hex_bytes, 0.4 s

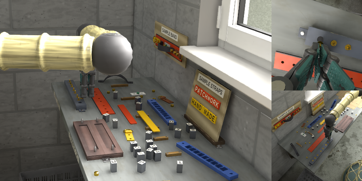R -171 554 1595, -1 100 0, -28 0 96, 4. Camera 612, 1 32 95, 100 -4 0

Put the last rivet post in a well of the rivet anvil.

84E7EC875800800802FFF
